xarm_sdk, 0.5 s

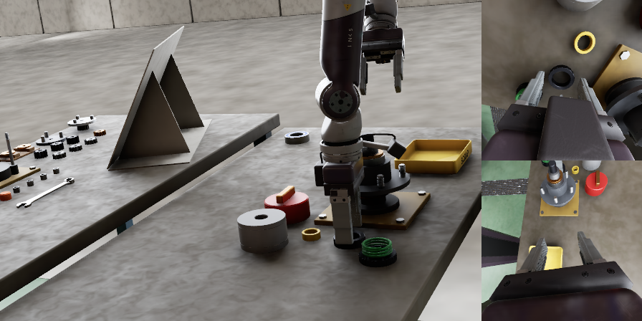R 387 -77 187, -3 64 -77, 100 4 0, 60. L 393 311 28, 1 0 -100, 0 -100 0, 68. Base. Camera 115 1550 520, 33 -90 -27, -94 -31 -12
right.set_servo_cartesian([386.9, -76.7, 186.9, -179.7, -39.9, 92.3])
right.set_gripper_position(543)
left.set_servo_cartesian([393.1, 311.4, 28.4, -179.9, -0.3, -0.2])
left.set_gripper_position(611)
base.move(0.0, 0.0, 0.0)

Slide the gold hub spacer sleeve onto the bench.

right.set_servo_cartesian([386.7, -77.0, 187.0, -179.7, -39.9, 92.3])
left.set_servo_cartesian([390.5, 288.8, 132.8, -179.8, -0.6, -2.4])
base.move(0.1, 0.0, 0.0)
